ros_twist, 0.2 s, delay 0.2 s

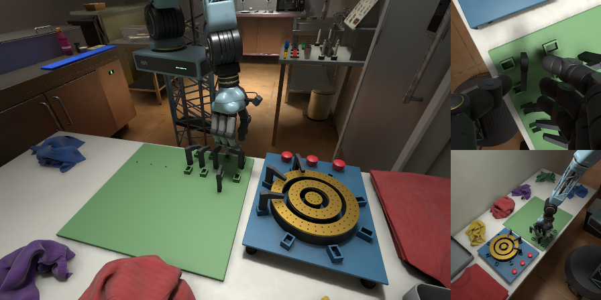R 350 481 128, 6 15 -99, 98 -19 3, 34, tips 0 -30 176, 30 28 179, 0 28 178, -30 27 178. Camera 889 744 533, -70 -39 -60, -47 88 -3

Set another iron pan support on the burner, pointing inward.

twist: {linear: {x: 0.000, y: 0.001, z: -0.002}, angular: {x: 0.00, y: 0.00, z: 0.00}}
gripper: {position: 0.034}
thumb: {thumb_x: 0.000, thumb_y: 0.000, thumb_z: 0.000}
index: {index_x: 0.000, index_y: 0.000, index_z: 0.000}
middle: {middle_x: 0.000, middle_y: 0.000, middle_z: 0.000}
ring: {ring_x: 0.000, ring_y: 0.000, ring_z: 0.000}
